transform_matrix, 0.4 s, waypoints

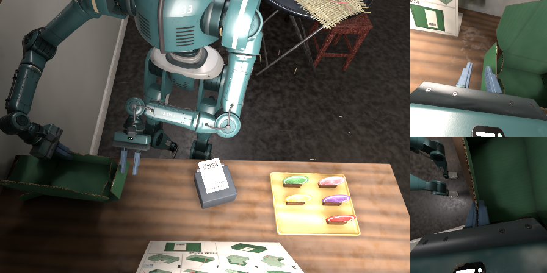R 473 -254 45, -9 45 -89, 98 20 0, 3. L 477 -10 102, 81 16 -56, 19 -98 0, 29. Base. Camera 755 301 939, -50 -12 -86, -30 95 5
right matrix: -0.177 0.980 -0.088 0.473 0.871 0.198 0.450 -0.254 0.458 0.003 -0.889 0.045; gripper: 0.003
left matrix: 0.551 0.188 0.813 0.477 0.103 -0.982 0.158 -0.010 0.828 -0.003 -0.561 0.102; gripper: 0.029
base: 0.000 0.000 0.000

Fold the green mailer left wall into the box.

right matrix: -0.182 0.978 -0.102 0.471 0.875 0.209 0.437 -0.252 0.448 -0.010 -0.894 0.040; gripper: 0.000
left matrix: 0.723 0.195 0.663 0.495 0.138 -0.981 0.138 -0.049 0.677 -0.008 -0.736 0.121; gripper: 0.052
